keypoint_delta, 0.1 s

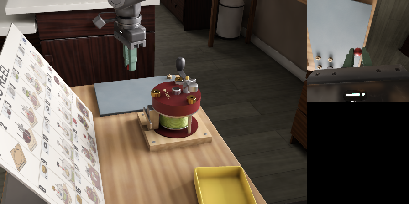R -66 447 926, 0 100 0, -49 0 87, 19. Camera 515, 0 53 85, 100 -1 0

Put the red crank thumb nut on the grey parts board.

R499539502486500514514500485
